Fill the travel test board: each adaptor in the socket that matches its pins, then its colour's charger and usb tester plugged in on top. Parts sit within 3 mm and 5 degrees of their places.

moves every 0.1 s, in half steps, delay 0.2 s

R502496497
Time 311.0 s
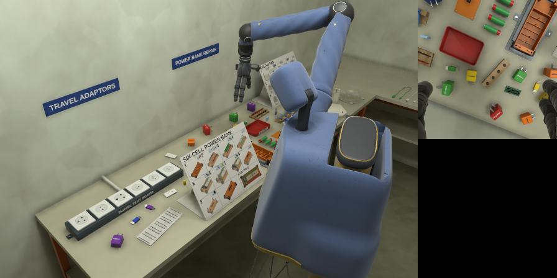C533 R544710702500600501461500408152t500408677i515590678m485590678e644599660

hold
R499488497e500496504
R499480497e500488504
R500470496e500478504
R502464497e500472507
R501456498e500464507
R501452498e500460504
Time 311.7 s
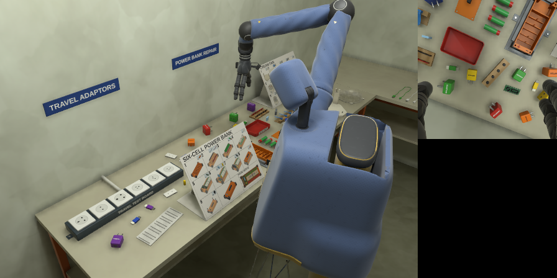C533 R544705702500600501461500408152t500408677i515590678m485590678e644594660

R500444496e498456499
R500444496e500458500
R500452496e500462504
R502458497e499462506
R501456498e499462506
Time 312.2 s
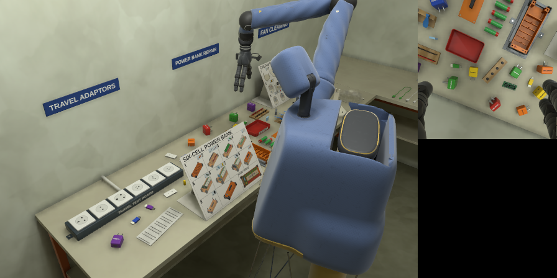C533 R544693702500600501461500408152t500408677i515590678m485590678e644582659

R501454498e500462504
R502452497e501462503
R501456494e500464504
R500456496e499464506
R501458498e499464506
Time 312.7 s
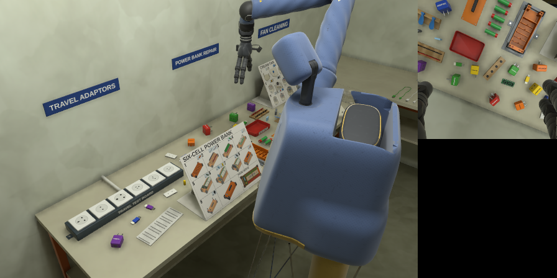C533 R544682702500600501461500408152t500408677i515590678m485590678e644571659

R501458498e500464507
R500454496e500462504
R500454496e500462504
R502456497e500464504
R502458497e501466505
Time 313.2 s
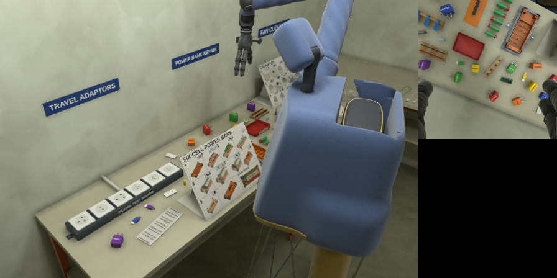C533 R544671702500600501461500408152t500408677i515590678m485590678e644560659

R502458497e500464504
R500454496e500462504
R500454496e499462506
R500454496e499462506
R502456497e500462504
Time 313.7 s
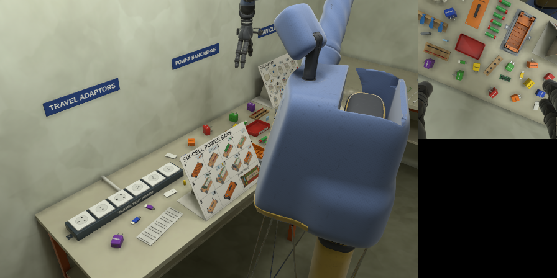C533 R544660702500600501461500408152t500408677i515590678m485590678e644549659

R502454497e500462504
R502454497e500462504
R500456496e499462506
R500454496e499462506
R500452496e500462504
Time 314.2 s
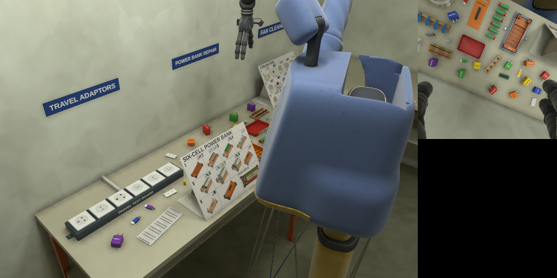C533 R544649702500600501461500408152t500408677i515590678m485590678e644538659

R502454497e500464504
R502458497e499466506
R502460497e500466507
R500466496e499468509
R500472496e498474511
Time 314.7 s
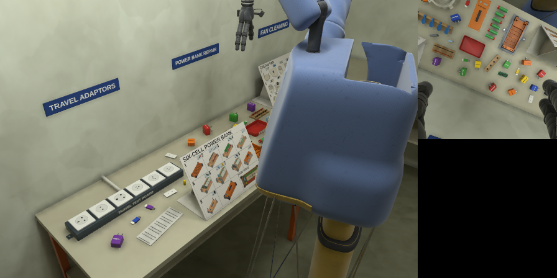C533 R544637702500600501461500408152t500408677i515590678m485590678e644527659

R500482496e499486509
R502490497
R502494497
hold
hold
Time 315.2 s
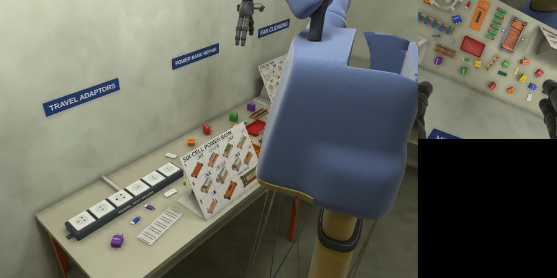C533 R544634702500600500461500408152t500408677i515590678m485590678e644523660

hold
R515496483
R528496468
R544494452
R553494445
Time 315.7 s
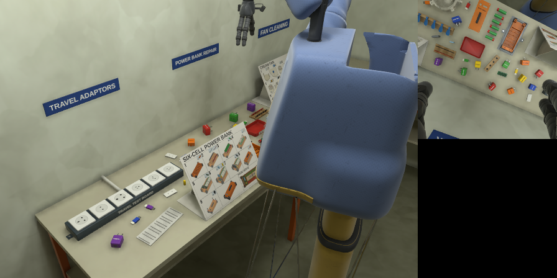C533 R547634700500600501461500408152t500408677i515590678m485590678e648523658

R549496448
R540498456
R521498475
R506498490
hold
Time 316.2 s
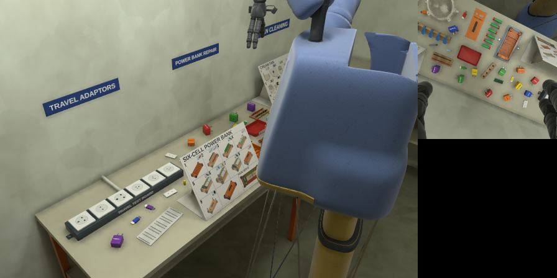C533 R558634689499600501461501408152t500408677i515590678m485590678e660525652

hold
hold
hold
R504494493
R505492491
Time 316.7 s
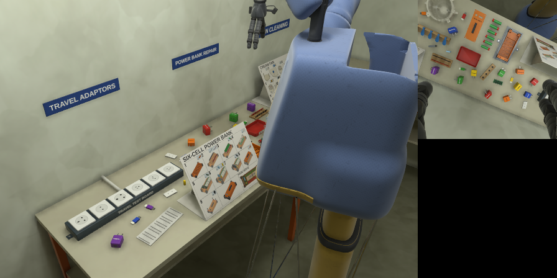C533 R558634689500600501461500408152t500408677i515590678m485590678e660525652

R502492492
hold
hold
hold
hold
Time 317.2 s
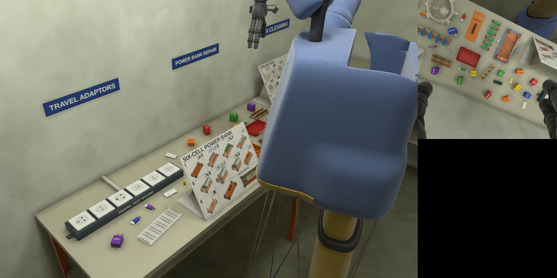C533 R558633689500600501461500408152t500408677i515590678m485590678e660525651

hold
R502498497
R502500497499500502500
R503502495499502502500
R503506495496502502500
R501508494496502502500
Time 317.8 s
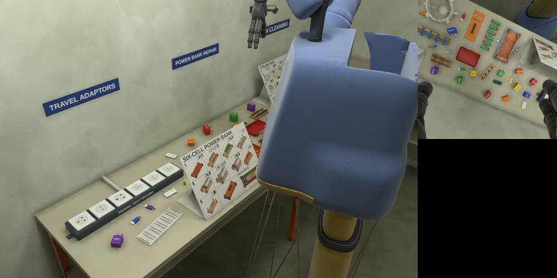C533 R558634689499600500460499408152t500408677i515590678m485590678e661526652

R500510496495504504500
R501512494494504503500
R502516492493504505500
R502518492493504505500
R501520491490504506500e518540525
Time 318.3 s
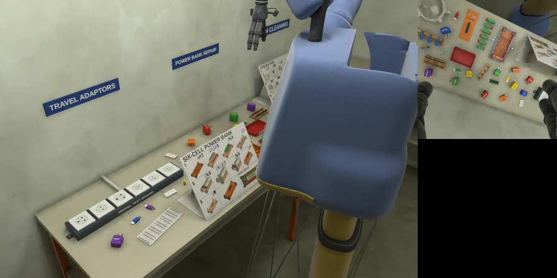C533 R558638688496600495458493409152t500408677i515590678m485590678e664530654

R498520492490504506500e517544526
R498524492490506506500e517546526
R497526489490506506500e517548526
R495528485487506506500e517550526
R493530484486504508500e516554528
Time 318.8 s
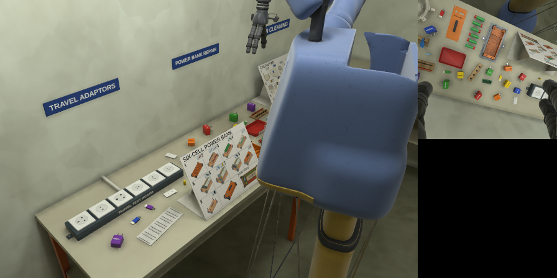C533 R557645686490598484454481413152t500408677i515590678m485590678e668541660

R489532484484504507500e512556530
R487532483484506507500e510558531
R483534481484506507500e510562531
R480534479484504507500e507564532
R479536476483504506500e503568534
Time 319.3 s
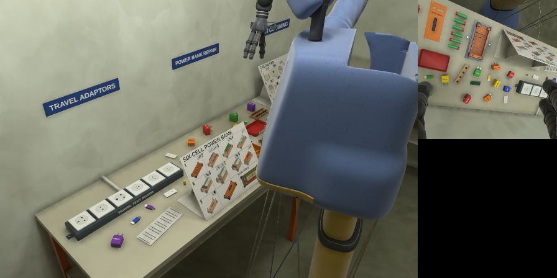C533 R554654682483594471452466419152t500408677i515590678m485590678e672556668

R476536474483502506500e500568535
R472536472483502506500e496568535
R467536469481502505500e493568535
R465534465480502507500e487572534
R461534463480500507500e484572535
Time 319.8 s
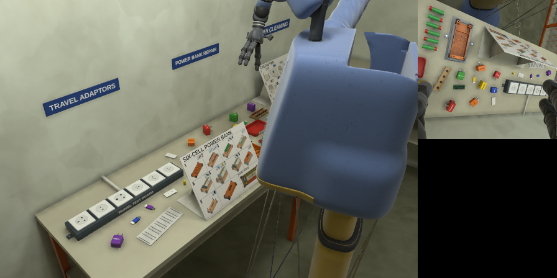C533 R546665676477587455452450427152t500408677i515590678m485590678e671574677

R459532462479498504500e478572538
R457530459480498502500e473570538
R454530457480498502500e467568536
R451526453480496502500e463566536
R449524449480496502500e459562534
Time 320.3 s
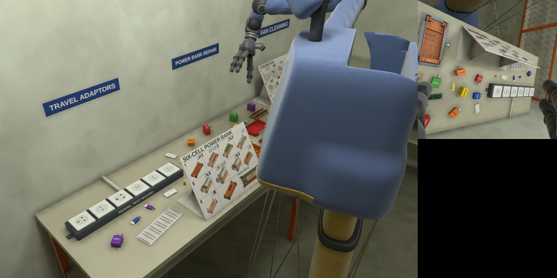C533 R534673665476576440455436438152t500408677i515590678m485590678e664593687

R449522449480494502500e453560533
R448520446481494501500e449558532
R446516445482494499500e442556531
R446512443484492500500
R447510441484490500500
